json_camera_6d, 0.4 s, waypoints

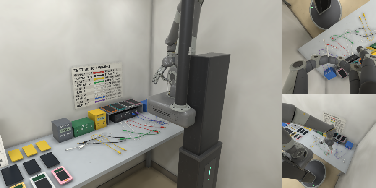R 190 -90 1394, -8 95 29, -99 -3 -15, 0, tips 0 -13 159, 30 94 176, 0 5 159, -30 95 176. Base. Camera 721, 1 -96 -30
{"arm": {"position": [0.190, -0.090, 1.394], "rotation": [0.132, 0.299, -0.945, -0.988, -0.035, -0.149], "gripper": 0.000, "thumb": [0.000, -0.013, 0.159], "index": [0.030, 0.094, 0.176], "middle": [0.000, 0.005, 0.159], "ring": [-0.030, 0.095, 0.176]}, "base": [0.000, 0.000, 0.000]}

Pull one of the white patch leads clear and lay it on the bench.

{"arm": {"position": [0.190, -0.090, 1.394], "rotation": [0.132, 0.299, -0.945, -0.988, -0.035, -0.149], "gripper": 0.000, "thumb": [0.000, 0.002, 0.149], "index": [0.030, 0.095, 0.177], "middle": [0.000, -0.015, 0.146], "ring": [-0.030, 0.094, 0.176]}, "base": [0.000, 0.000, 0.000]}
